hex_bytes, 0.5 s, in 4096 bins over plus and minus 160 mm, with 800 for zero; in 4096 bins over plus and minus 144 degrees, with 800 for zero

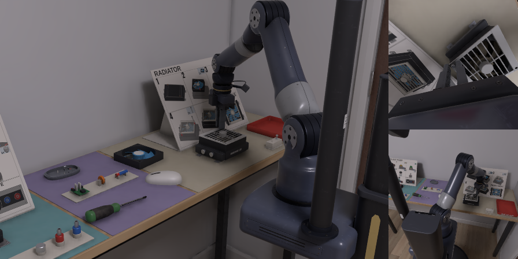R 114 613 1754, 0 100 0, 41 0 -91, 15. Base. Camera 692, 1 34 94, 100 -3 0

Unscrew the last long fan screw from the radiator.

7FD7FD804801800B82DBE800800800
